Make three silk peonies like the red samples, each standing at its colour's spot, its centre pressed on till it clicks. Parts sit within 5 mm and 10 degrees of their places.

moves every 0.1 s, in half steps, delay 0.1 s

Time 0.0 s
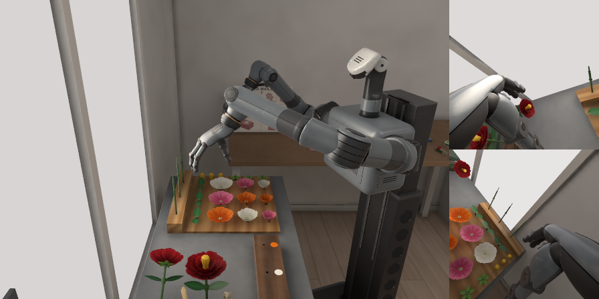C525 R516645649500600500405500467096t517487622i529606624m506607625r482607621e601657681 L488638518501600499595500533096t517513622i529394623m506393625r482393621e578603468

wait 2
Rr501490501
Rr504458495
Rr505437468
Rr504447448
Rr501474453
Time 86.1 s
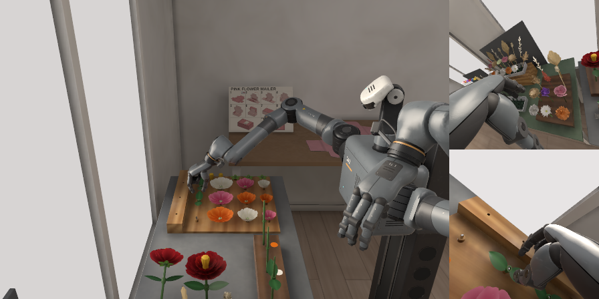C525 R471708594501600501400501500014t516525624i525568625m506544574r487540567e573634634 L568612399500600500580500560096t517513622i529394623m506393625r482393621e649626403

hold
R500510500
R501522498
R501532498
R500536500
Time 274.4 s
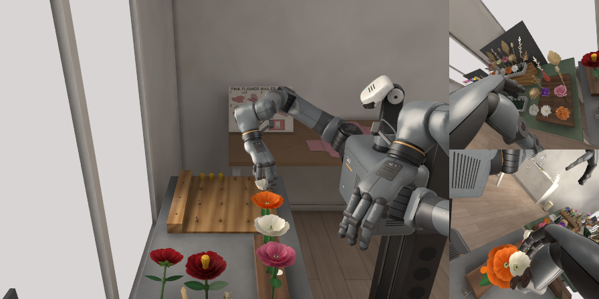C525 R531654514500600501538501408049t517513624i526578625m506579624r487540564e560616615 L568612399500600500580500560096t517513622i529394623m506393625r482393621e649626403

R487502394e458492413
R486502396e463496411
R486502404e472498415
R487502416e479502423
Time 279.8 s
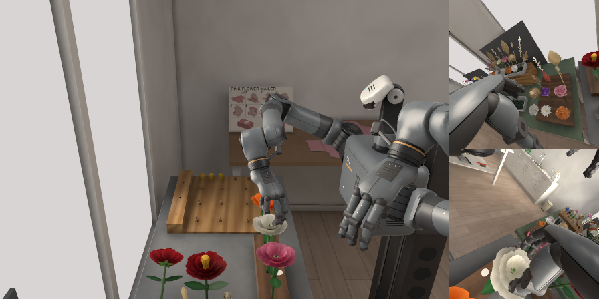C525 R534661482499600501538501408061t517507624i527585625m506585625r487540566e548615587 L568612399500600500580500560096t517513622i529394623m506393625r482393621e649626403

R493492588i500501500e523498573
R494496606e529506587
R493498612e535510588
R492500614e543510585
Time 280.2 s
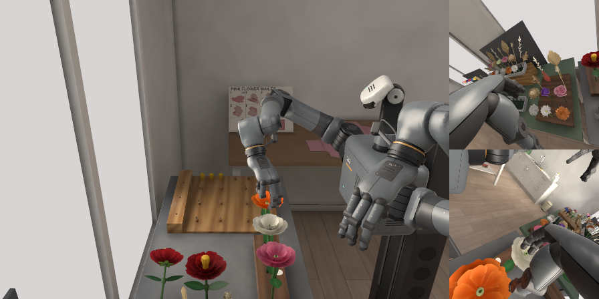C525 R532659501499600500538501407062t517507624i527586625m506586624r487540566e553615602 L568612399500600500580500560096t517513622i529394623m506393625r482393621e649626403

R491500611e547512578
R493500612e551512573
R493500612e555510566
R493506612e555510560
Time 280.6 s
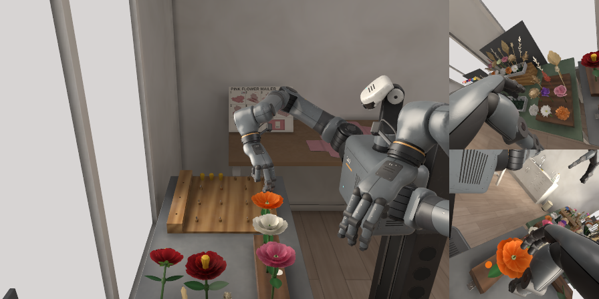C525 R530659525499600500538500407062t517508624i527586625m506586624r487540566e563617619 L568612399500600500580500560096t517513622i529394623m506393625r482393621e649626403

R492518609e556512554
R492534605e555512547
R495554598
R504566588
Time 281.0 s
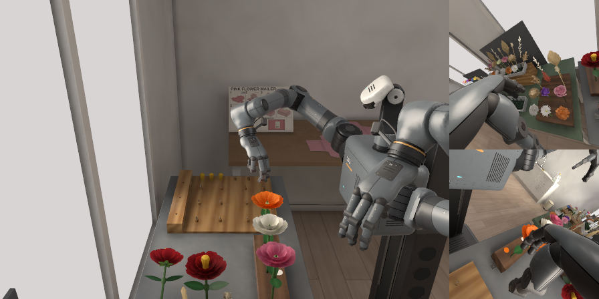C525 R529664548499600500538500407062t517508624i527586625m506586624r487540566e575620632 L568612399500600500580500560096t517513622i529394623m506393625r482393621e649626403

R513572584
R524572580
R531572579
R533572578
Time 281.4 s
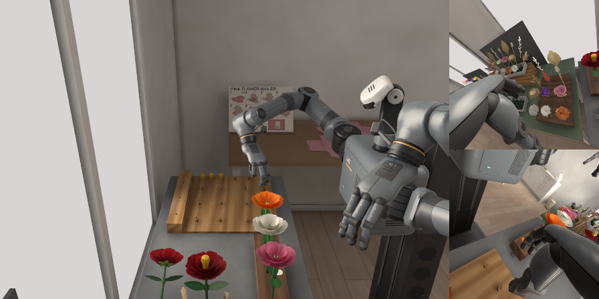C525 R532680566500600500538500408062t517508624i527586625m506586624r487540566e587623640 L568612399500600500580500560096t517513622i529394623m506393625r482393621e649626403

R534572576
R533570574
R531564568
R526552557
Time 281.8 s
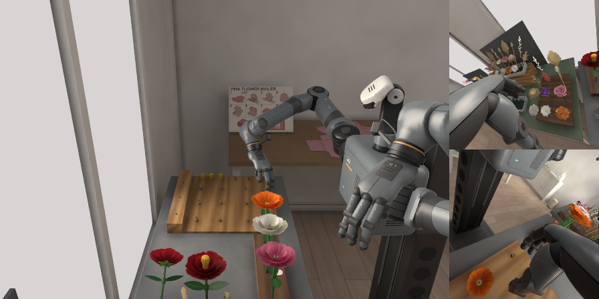C525 R540695582500600500538500408062t517508624i527586625m506586624r487540566e600624644 L568612399500600500580500560096t517513622i529394623m506393625r482393621e649626403

R520542547
R515532534
R509520522
R506510512
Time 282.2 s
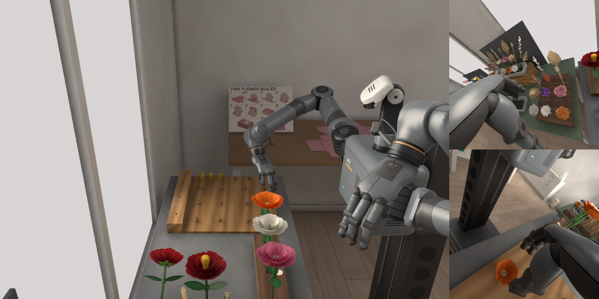C525 R544704592500600500538500408062t517508624i527586625m506586624r487540566e606624645 L568612399500600500580500560096t517513622i529394623m506393625r482393621e649626403

hold
hold
hold
R498510499
R498520499
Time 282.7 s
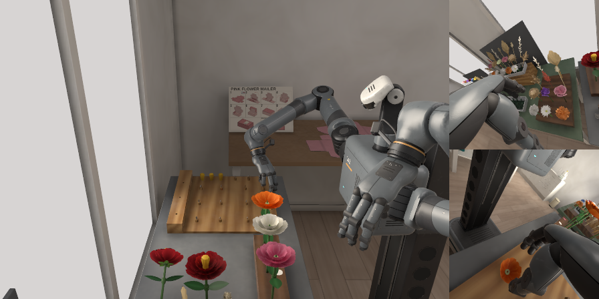C525 R544704592500600500538500408062t517508624i527586625m506586624r487540566e606624645 L568612399500600500580500560096t517513622i529394623m506393625r482393621e649626403

R501528498
R501532498
R500532500
R500532500t500501500i500498500m500497500
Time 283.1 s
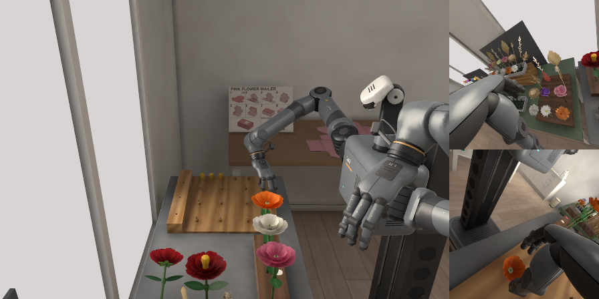C525 R544710592500600500538500408062t517508624i527586625m506586624r487540566e604625645 L568612399500600500580500560096t517513622i529394623m506393625r482393621e649626403

R500524500t500507500i499493500m500495500
R500514500t500510500i499490500m500495500
R500506500i500496500m500495500
Rt500503500i500496500m500495500
